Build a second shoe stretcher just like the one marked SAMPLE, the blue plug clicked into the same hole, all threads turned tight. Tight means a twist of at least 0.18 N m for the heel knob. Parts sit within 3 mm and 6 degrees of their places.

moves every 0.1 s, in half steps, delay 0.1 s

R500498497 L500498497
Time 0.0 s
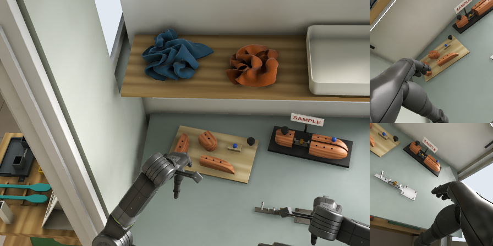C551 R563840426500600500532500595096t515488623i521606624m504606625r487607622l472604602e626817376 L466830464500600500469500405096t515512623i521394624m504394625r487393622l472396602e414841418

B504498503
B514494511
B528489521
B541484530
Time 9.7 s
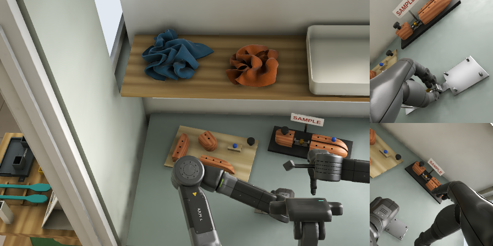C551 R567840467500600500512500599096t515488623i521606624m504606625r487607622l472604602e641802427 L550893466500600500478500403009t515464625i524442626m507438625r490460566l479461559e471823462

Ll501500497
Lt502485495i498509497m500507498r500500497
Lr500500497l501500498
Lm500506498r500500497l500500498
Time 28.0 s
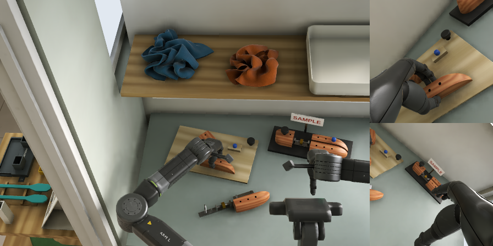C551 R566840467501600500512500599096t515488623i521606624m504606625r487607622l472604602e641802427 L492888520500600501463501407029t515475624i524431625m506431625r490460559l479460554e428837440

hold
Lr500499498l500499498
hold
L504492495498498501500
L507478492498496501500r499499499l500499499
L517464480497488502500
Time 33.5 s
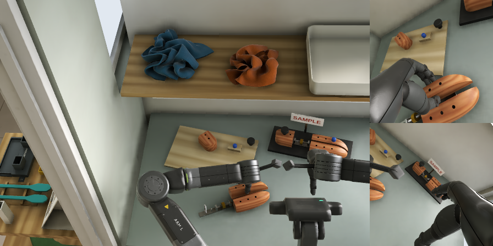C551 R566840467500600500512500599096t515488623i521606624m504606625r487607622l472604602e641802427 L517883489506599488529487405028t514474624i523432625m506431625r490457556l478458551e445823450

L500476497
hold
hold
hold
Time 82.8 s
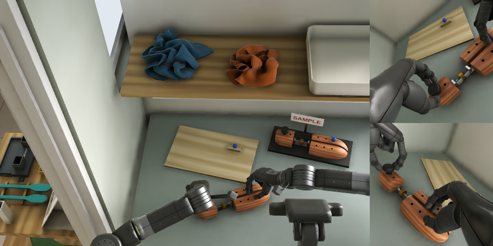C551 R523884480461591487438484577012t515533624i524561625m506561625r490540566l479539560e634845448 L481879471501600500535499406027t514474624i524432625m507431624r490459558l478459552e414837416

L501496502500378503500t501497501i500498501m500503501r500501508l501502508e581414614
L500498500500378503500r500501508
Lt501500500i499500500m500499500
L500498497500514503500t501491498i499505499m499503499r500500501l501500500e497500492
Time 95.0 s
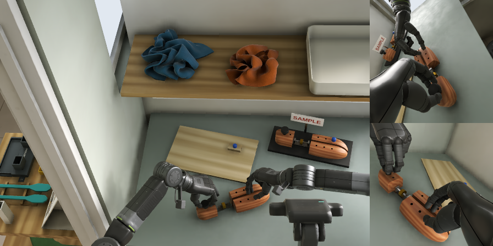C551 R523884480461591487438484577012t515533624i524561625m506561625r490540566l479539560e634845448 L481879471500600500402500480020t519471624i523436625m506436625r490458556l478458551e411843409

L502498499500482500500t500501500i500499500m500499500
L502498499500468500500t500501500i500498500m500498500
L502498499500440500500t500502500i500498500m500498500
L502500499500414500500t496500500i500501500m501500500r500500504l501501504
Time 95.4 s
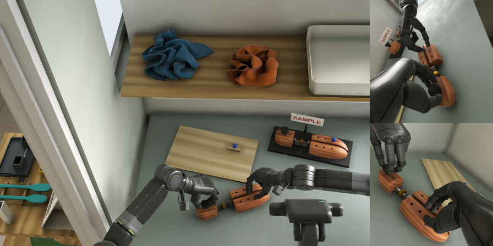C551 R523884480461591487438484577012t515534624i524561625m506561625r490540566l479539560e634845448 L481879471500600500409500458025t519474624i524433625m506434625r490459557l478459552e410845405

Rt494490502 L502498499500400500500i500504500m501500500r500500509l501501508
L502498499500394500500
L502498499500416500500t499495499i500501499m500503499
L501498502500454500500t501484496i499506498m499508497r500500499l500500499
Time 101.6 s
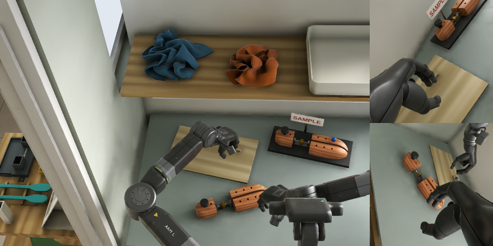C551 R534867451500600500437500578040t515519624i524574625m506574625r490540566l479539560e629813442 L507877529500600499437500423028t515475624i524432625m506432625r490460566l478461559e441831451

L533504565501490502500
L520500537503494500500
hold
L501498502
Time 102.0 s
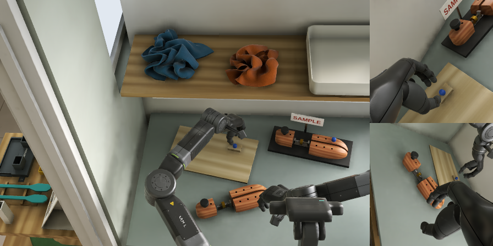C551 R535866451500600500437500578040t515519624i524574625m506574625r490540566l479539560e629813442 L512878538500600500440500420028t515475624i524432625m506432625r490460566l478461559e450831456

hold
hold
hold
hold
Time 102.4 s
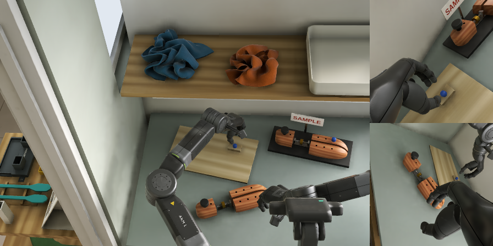C551 R534867451500600500437500578040t515519624i524574625m506574625r490540566l479539560e629813442 L512878538500600500440500420028t515475624i524432625m506432625r490460566l478461559e450831456

Re501512504 L500512497e496520505
L500528497e495526506
L500542497e498524507
L502532499t500498500i500502500m500502500e500512503
L502532496t500496500i500504500m500505500
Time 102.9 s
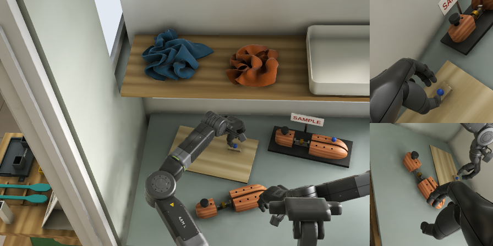C551 R534866451500600500437500578040t515519624i524574625m506574625r490540566l479539560e629814442 L512884538500600500440500420027t515474624i524432625m506433625r490460566l478461559e449835457

L502530496t500496500i500504500
L502518499t500496500i500504500m500505500
Lt500496500i500504500m500505500
Li500504500m500505500
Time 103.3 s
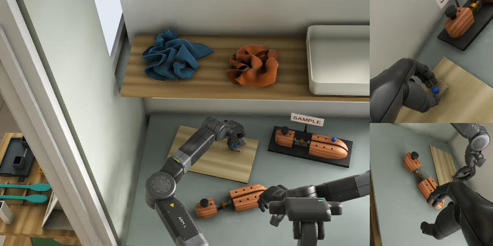C551 R534867451500600500437500578040t515519624i524574625m506574625r490540566l479539560e629814442 L512889538500600500440500420016t515469624i524438625m506439625r490460566l478461559e449837457

Lt500496500i500505500m500505500
Lt500496500i500505500m500505500
Lt500501500i500505500m501500500
Li500505500
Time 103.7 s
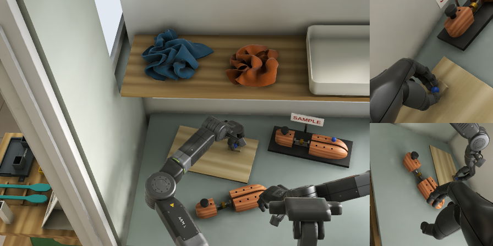C551 R534867451500600500437500578040t515519624i524574625m506574625r490540566l479539560e629814442 L512889538500600500440500420010t515467625i524442626m506443626r490460566l478461559e449837457

Lt500494498i499501499m500503498
Lt501488497i499502499m499506498r500500497l501500498
Lt501490498i499501499m499505499
Li499503499r500500497l501500497
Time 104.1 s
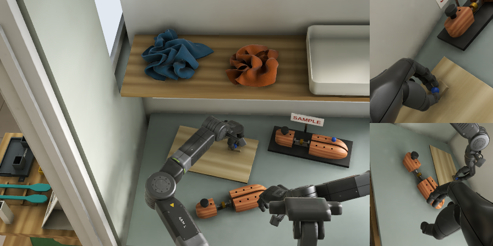C551 R534867451500600500437500578040t515519624i524574625m506574625r490540566l479539560e629814442 L511889538500600500440500420009t516467624i524443626m506443625r490460565l479461558e449837457

Lt500492498m500505498r500500497
Lr500500497l500500498
L500496497r500500497l500500498
L500492497
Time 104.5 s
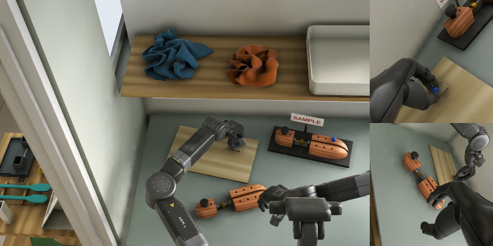C551 R534867451500600500437500578040t515519624i524574625m506574625r490540566l479539560e629814442 L511889538500600500440500420009t516466624i523443626m506443626r490460561l479461555e449837457

L500486497r500500497l500499498
L502478499
L504472489500502500500
L508470474500506500500r499499499l500499499
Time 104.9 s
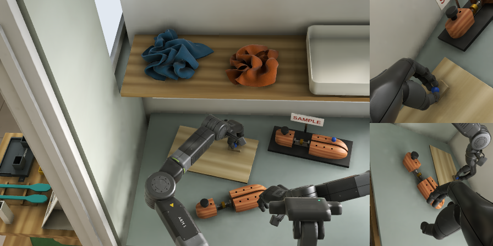C551 R534867451500600500437500578040t515519624i524574625m506574625r490540566l479539560e629814442 L511886538500600500440500420009t516466624i523443626m506443626r490460558l479460553e449836457

L513470451500514500500
L517474425500522500500
L523478403500530500500r500498499l500499499e461490471
L525484392500532500500t500491497i499504498
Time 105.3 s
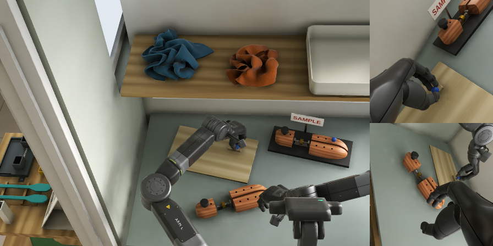C551 R534867451500600500437500578040t515519624i524574625m506574625r490540566l479539560e629814442 L515881525500600501430500429009t516466624i523443626m506443626r490459557l478459552e442834452

L527486388500534500500t500490497m500506497
L527488385497534500500t500489497i499505498r500499499
L527486388497534500500e471498474
L527486391497532500500t500488496
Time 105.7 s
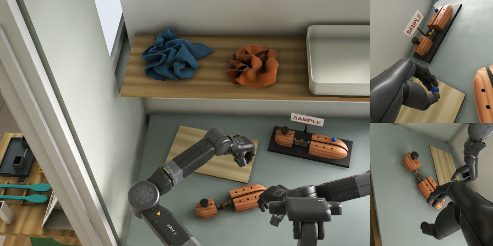C551 R534867451500600500437500578040t515519624i524574625m506574625r490540566l479539560e629815442 L519879506500600501417501444008t516466624i523443625m506443625r490457556l478458551e435834446

L522488409498528501500
L518492430498522501500
L511494457500514500500
Lt499492498i500503499m500505498
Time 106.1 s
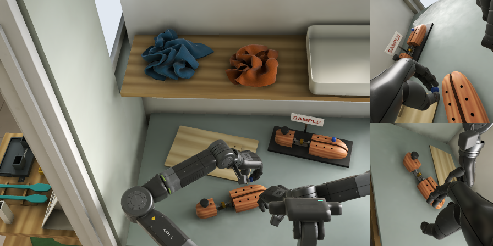C551 R534867451500600500437500578040t515519624i524574625m506574625r490540566l479539560e629815442 L523877490500600500409500459008t516466624i523443625m506443626r490457556l478458551e432834444

hold
hold
L500508497t500490497
L498518497t500488496i499504499m499507497
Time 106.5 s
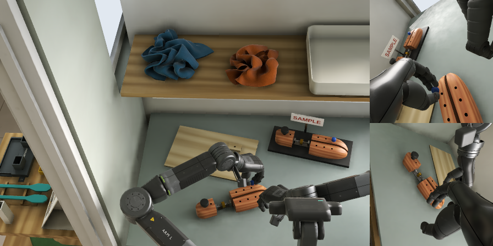C551 R534867451500600500437500578040t515519624i524574625m506574625r490540566l479539560e629815442 L523877489500600501408500460008t515467624i524443625m507443626r490457556l478458551e432834443

L498522497t500487496i499505499
L499516498i499505498
L502514499t500487496m500508496
L502512499
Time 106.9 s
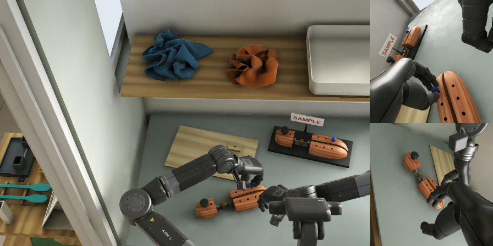C551 R534867451500600500437500578040t515519624i524574625m506574625r490540566l479539560e629815442 L522881489500600500408500460008t515466624i524444625m506443626r490457556l478458551e431836443

Lt500488497i499504499m500507497
Lt501487496
Lt501485495i499505498m499508496
Lt501483495i498506498m499509496
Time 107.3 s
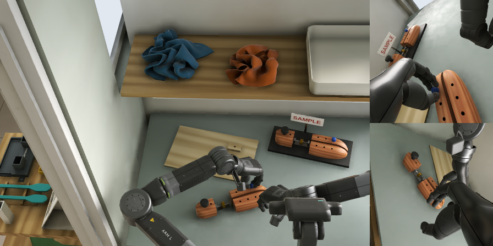C551 R534867451500600500437500578040t515519624i524574625m506574625r490540566l479539560e629815442 L522882489500600501408500460008t515466624i524444625m507443626r490457556l478458551e431836443

Lt501483494m499510495
L503502498t502476490i498510496m499513493
L503508498t503474490m499514493
L503512498t503474489i498511495
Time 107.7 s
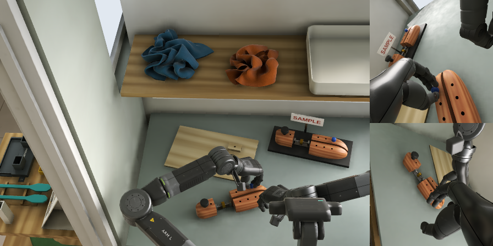C551 R534867451500600500437500578040t515519624i524574625m506574625r490540566l479539560e629815442 L523883489500600501408500460007t515465624i524444625m507443625r490457556l478458551e431836444

L502514496i497510496e500500500
L500518497
L500520497
L502518496t501487496i499505498m499508497
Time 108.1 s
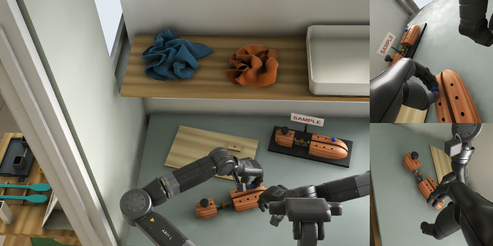C551 R534867451500600500437500578040t515519624i524574625m506574625r490540566l479539560e629814442 L523884489500600501408501460007t515465624i524444625m507443625r490457556l478458551e431836443

L502508496t500500501i501500500m500501500
L500498497t500501500i500499500m500499500
L500494497t500501500i500498500m500498500
L500488497t500502500i500498500m500498500
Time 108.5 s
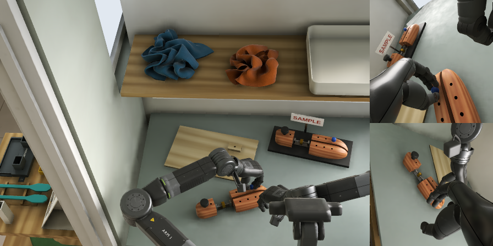C551 R534867451500600500437500578040t515519624i524574625m506574625r490540566l479539560e629815442 L523885489500600500408500460011t515468625i524443625m507441626r490457556l478458551e432836444

L502480496t500502500i500498500m500497500
L502476496t501491498i499503499m499506498r500503509l501503508
L500478497t502484496i498506499m498509497r500502506l501502505
L502486499t502480493i498509497m498511495r500500502l501500501
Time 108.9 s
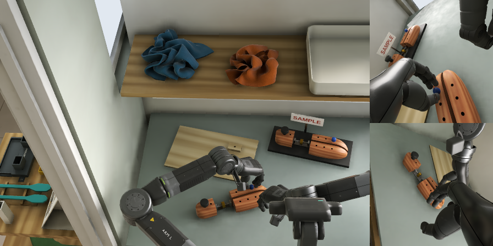C551 R534866451500600500437500578040t515519624i524574625m506574625r490540566l479539560e629814442 L523881489500600500408500460006t515464624i524443624m507443625r490459561l479460555e432835443

Lt499501501i500500501m500499501r500500504l500500503
L502500499t500501500i501500500m500500501r500501503l500501503
L502504499t499507503i501498501m501496502r500501504l500501504
L500508497t500499500i500501500m500501500r500500501l500500501
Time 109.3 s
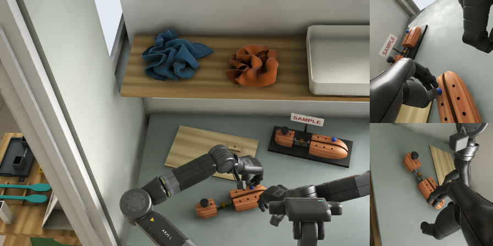C551 R534867451500600500437500578040t515519624i524574625m506574625r490540566l479539560e629814442 L523881489500600500408500460000t515459623i524446624m506446624r490460565l479461559e432835443

L502508496t501490497i499505499m500505498r500500498l500499498
L502508499t500502501i500499501m500499501r500500501l501500500
L502508499i500498501r500500501
L502508499m500495502l500500501
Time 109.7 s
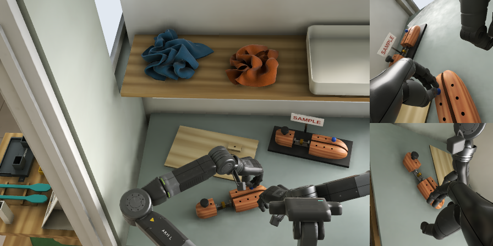C551 R534866451500600500437500578040t515519624i524574625m506574625r490540566l479539560e629814442 L523882489500600501408500460000t515458623i524446625m506448624r490460565l479461559e432836443

L500508497
Lm501494503
Lt500502501m501493504
Lm501492504
Lt500503501m501491505
L500498497m501490505
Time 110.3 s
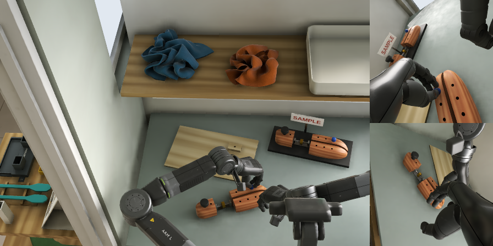C551 R534867451500600500437500578040t515519624i524574625m506574625r490540566l479539560e629815442 L523882489500600501408501460000t515461624i523445626m506448623r490460566l478461559e431836443

L500488497t499506500i500497500m501488505
L502482496t499510500i500492500m500481504
L503476498t500501500i500498500m500497500
L502470496t500504500i500495500m499500498e504482499
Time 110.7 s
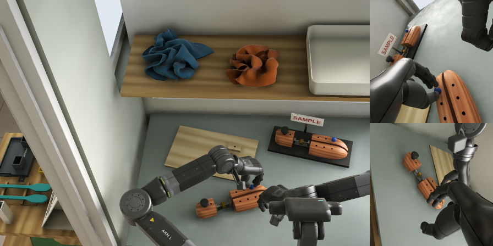C551 R534867451500600500437500578040t515519624i524574625m506574625r490540566l479539560e629814442 L523880489500600500408500460018t514469625i523440626m507432628r490460566l478461559e432835443

L502460499t501507500i500491500m500498498
L502444499t500514500i500485500m500490499
L502432499t500515500i500484500m500486499
L502426496
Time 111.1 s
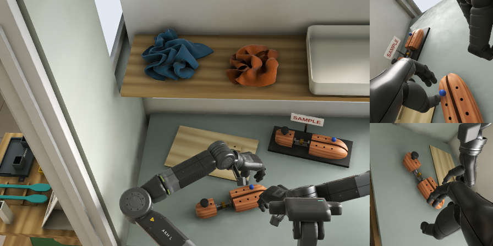C551 R534866451500600500437500578040t515519624i524574625m506574625r490540566l479539560e629815442 L523872489500600501408500460035t515478625i523428626m507428626r490460566l478461559e432831443

L502428496
L503442498m500499500
L502458499e506480498
L502478499
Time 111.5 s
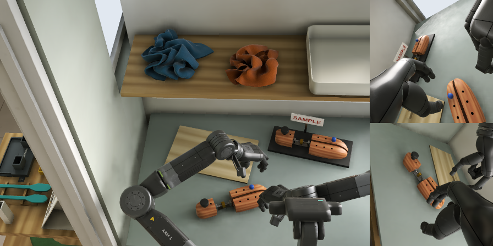C551 R534866451500600500437500578040t515519624i524574625m506574625r490540566l479539560e629815442 L523860489500600500408500460050t515485625i523420625m506421625r490460566l478461559e434827443

hold
hold
hold
hold
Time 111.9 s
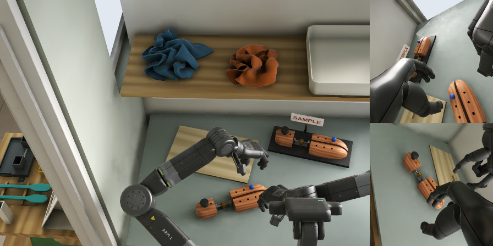C551 R534867451500600500437500578040t515519624i524574625m506574625r490540566l479539560e629815442 L523858489500600500408500460050t515485625i523420625m506421625r490460566l478461559e434826443

hold
hold
hold
hold
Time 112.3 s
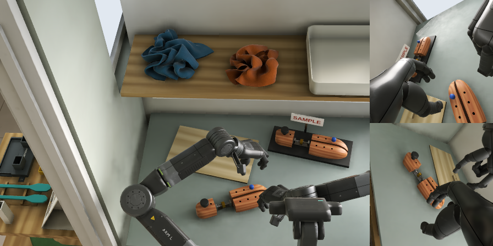C551 R534867451500600500437500578040t515519624i524574625m506574625r490540566l479539560e629815442 L523858489500600500408500460050t515485625i523420625m506421625r490460566l478461559e434826443

hold
hold
hold
hold
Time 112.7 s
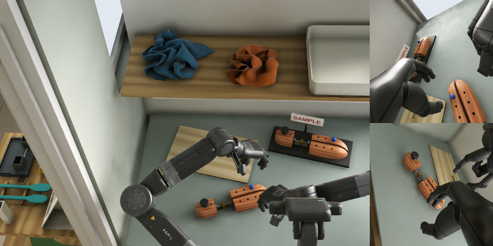C551 R534867451500600500437500578040t515519624i524574625m506574625r490540566l479539560e629815442 L523858489500600500408500460050t515485625i523420625m506421625r490460566l478461559e434826443

done
